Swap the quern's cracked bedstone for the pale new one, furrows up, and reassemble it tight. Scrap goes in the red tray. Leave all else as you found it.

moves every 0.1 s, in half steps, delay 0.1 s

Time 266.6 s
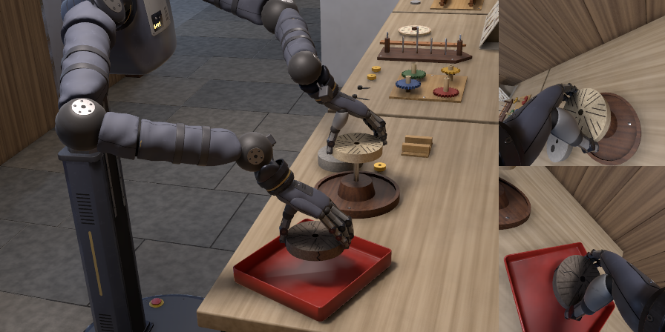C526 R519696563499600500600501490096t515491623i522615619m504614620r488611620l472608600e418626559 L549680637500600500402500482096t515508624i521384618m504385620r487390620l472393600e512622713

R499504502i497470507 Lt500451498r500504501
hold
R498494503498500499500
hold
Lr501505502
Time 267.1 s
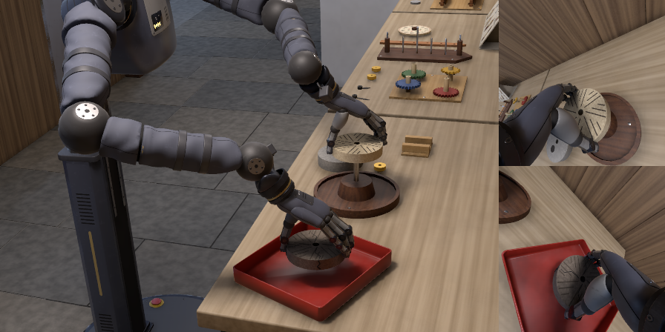C526 R519699563500600500600500490096t515491623i521615619m504614620r488611620l472608600e419627559 L548680637500600500402500482096t515508624i521384618m504385620r487390620l472393600e512622713

Rm502486502
hold
R496494502 L496494502r501502500
hold
L498494503
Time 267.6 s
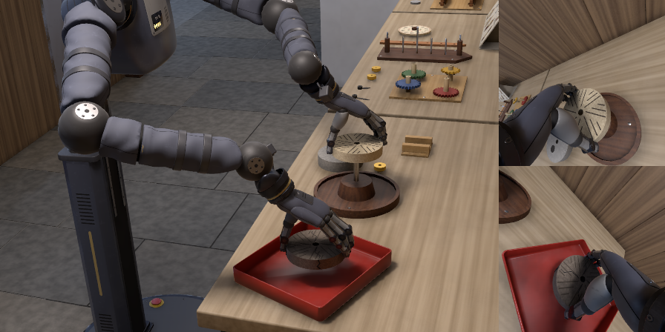C526 R519698563500600500600500490096t515491623i521615619m504614620r488611620l472608600e418627559 L548680637500600500402500482096t515508623i521384618m504385620r487389620l472393600e512622713

L498494503m502519503r501508502
hold
hold
R499508502 L499504502e500498500
R499524502 L497514501e498502496
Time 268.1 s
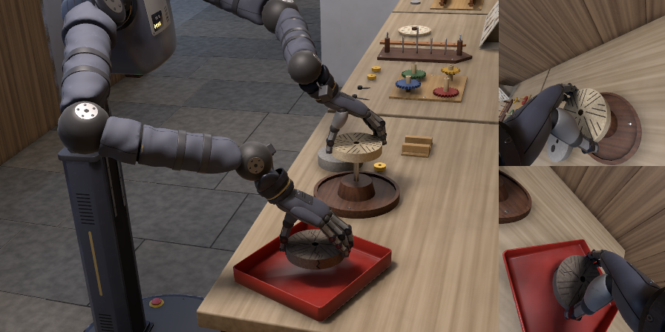C526 R519699563500600499600500490096t515491623i521615619m504614620r488611620l472608600e419627560 L548681638500600500402500482096t514508623i521384618m505385620r487390620l472393600e512622713

R498532503 L497518501e495506497
R499530502i498469506m502487502 L497516501e495508497
R499524502 L498516503t501451499m501519503e497508498
R499518502t500532502i498477506m501490502 L498514503e497508498
R499506502t500511502i499493503m500497501 Le498504499
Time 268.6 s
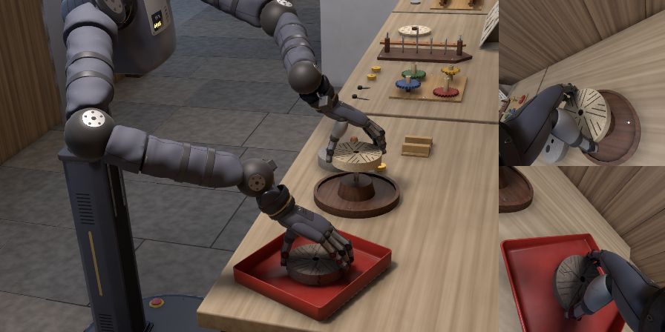C526 R519708563500600500600500490096t515490623i521614619m504614620r488611620l472608600e420631562 L548687638500600500402500482096t514509623i521384618m504385620r487391620l472393600e510625713

Rt500499500i500501499m500501499r500501499l500501499 L497498501
Rt500498500i500502499m500502499r500503498l500502498
Rt500498500i500503498m500503497r500504498l500504497
Rt500498500i500504497m500504497r500505497l500504497
R497500501t500489494i500512490m500512490r500510493l500508493
